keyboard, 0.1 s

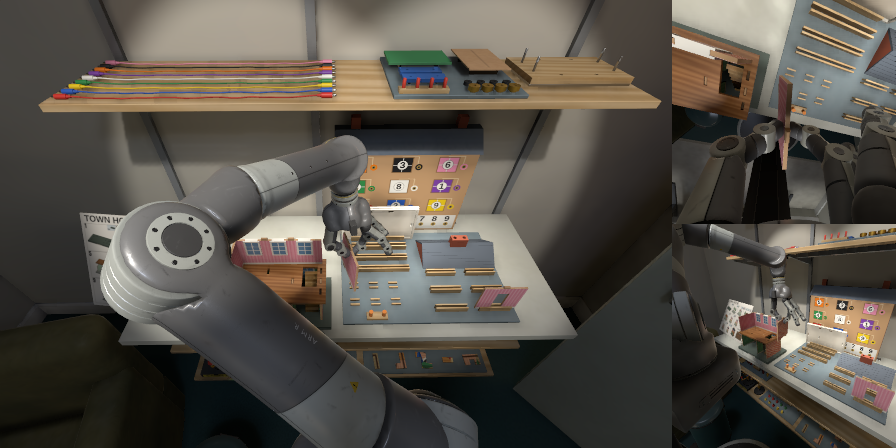R 36 623 541, 9 100 1, 96 -9 25, 0, tips 0 -10 175, 30 108 170, 0 12 177, -30 96 176. Base. Camera 890, 0 70 72, 100 0 0

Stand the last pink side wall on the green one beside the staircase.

> a20 f3 s6 e4
